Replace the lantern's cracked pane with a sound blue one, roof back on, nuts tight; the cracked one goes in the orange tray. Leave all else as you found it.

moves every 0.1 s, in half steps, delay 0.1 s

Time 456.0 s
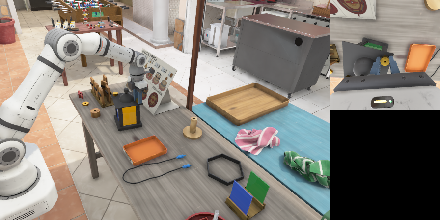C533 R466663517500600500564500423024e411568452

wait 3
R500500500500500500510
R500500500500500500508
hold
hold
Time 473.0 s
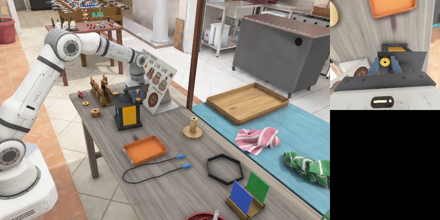C533 R466662517500600500406500467032e411568452

R500500500501608498500
R500500500501608498500
R500498500501608498500
R500500500500610500500
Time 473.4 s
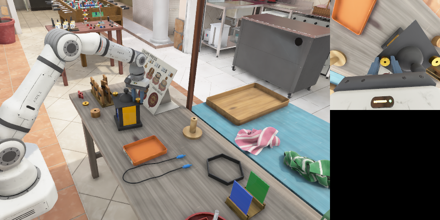C533 R466662517500600500410500543032e411568452

R500500500500610500500
R498500499501608498500
R500500500501608498500
R500498500501608498500
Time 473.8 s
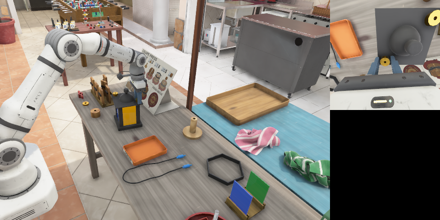C533 R466662517500600500467500594032e411568452

R500500500501608498500
R500500500501608498500
R498498499503608500500
R500498500502610501500
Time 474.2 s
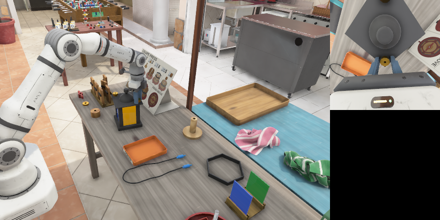C533 R466662518500600500543500590032e411568452

R500500500500610500500
R500502500500608500500
R500500500501608498500
R500498500501606498500
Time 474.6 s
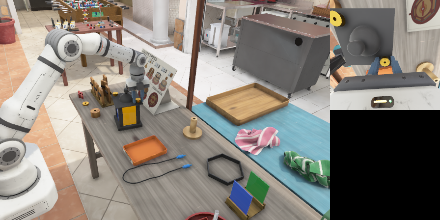C533 R466662518500600500594500533032e411568452

R500498500501574498500
R500500500500532500500
hold
hold
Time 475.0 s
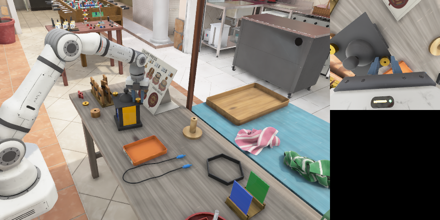C533 R466662517500600500600500491032e411568452

R498498499500498500468
R498498499
hold
hold
hold
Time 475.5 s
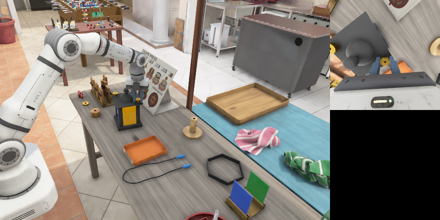C533 R466662517500600500600500491025e411568452

hold
R500500500500498500500
R500500500500466500500
R500500500500424500500
R500500500500398500500
